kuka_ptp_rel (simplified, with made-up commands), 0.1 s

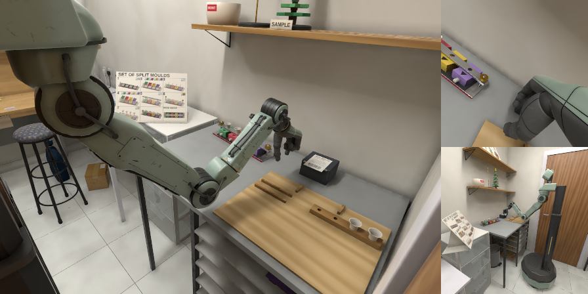R joints 12 34 97 5 -91 -6, 749 -102 109, 6 0 -100, 100 -7 6, 26, tips 19 25 149, 20 87 150, 8 52 89, -13 48 80. Torso joints 594. Base. Camera -47 -487 594, 65 59 -48, 69 -72 3

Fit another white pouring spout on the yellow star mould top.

PTP_REL {A1 2.92, A2 0.27, A3 -0.31, A4 1.94, A5 -0.77, A6 -2.39}
